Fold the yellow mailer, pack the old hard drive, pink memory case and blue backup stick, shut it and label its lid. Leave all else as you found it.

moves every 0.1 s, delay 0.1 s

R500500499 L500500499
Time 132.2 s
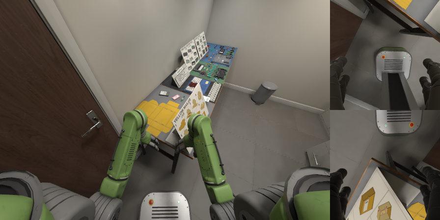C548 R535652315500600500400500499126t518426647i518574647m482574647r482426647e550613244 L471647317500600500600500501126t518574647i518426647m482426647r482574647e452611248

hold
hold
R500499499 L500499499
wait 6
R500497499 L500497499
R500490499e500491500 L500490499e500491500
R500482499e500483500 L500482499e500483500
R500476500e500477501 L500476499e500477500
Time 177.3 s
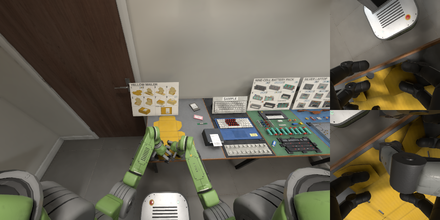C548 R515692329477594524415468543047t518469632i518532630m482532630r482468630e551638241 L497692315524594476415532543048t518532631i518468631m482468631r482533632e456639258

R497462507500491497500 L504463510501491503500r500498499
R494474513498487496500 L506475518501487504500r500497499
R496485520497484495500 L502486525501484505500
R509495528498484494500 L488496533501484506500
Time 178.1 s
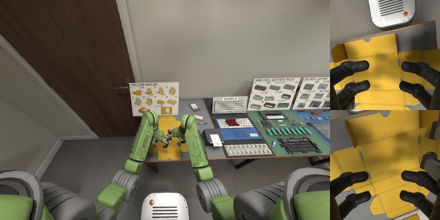C548 R520676343481597513404478517049t518468631i518533630m482532630r482468630e546632261 L492676332520597486404522516048t518532631i518468631m482468631r482532631e458634268

hold
R503500500 L497500502500498501500
R514503515501494498500i500498500 L484502517500494502500
R527505530500489496500 L471504532500489504500
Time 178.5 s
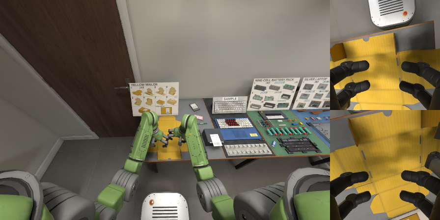C548 R521676345481597514404479516049t518468631i518533631m482532630r482468630e546632262 L491676333519597487403521515048t518532631i518468631m482468631r482532631e458634270

R534506537500487495500 L465506540500487505500
R534505535500488495500i500501500 L467506537500488505500
R521502521500492496500i500501500 L479502522501493503500
R507499505
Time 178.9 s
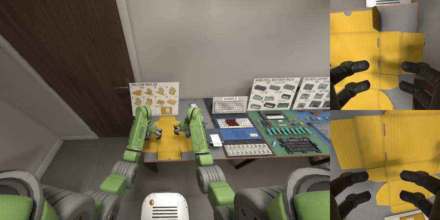C549 R535678359485598510401485498048t518468631i518532631m482532630r482468630e548628276 L477679349515598489401515497048t518532631i518468631m482468631r482532631e456631280

hold
hold
hold
hold
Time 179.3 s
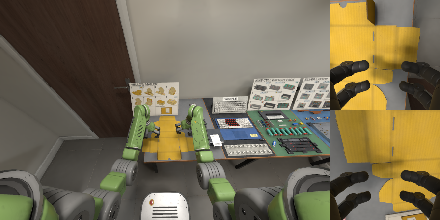C548 R535678360486599510401487496048t518468631i518532631m482532630r482468630e548628277 L476678350514598490401514497048t518532631i518468631m482468631r482532631e456631281

R500501502 L500501501
R500501502 L500501501
hold
hold
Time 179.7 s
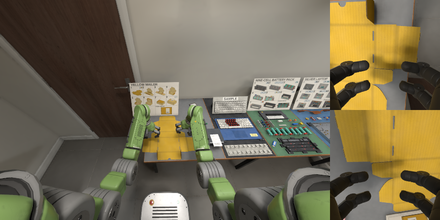C548 R535679360486599510401487496048t518468631i518532631m482532630r482468630e548628277 L476679350514598490401514497048t518532631i518468631m482468631r482532631e456631281

R501502500 L501502500
R502516508 L502517508500499500500
R503531516500500501500 L503531516
R503535517 L503535516500499500500
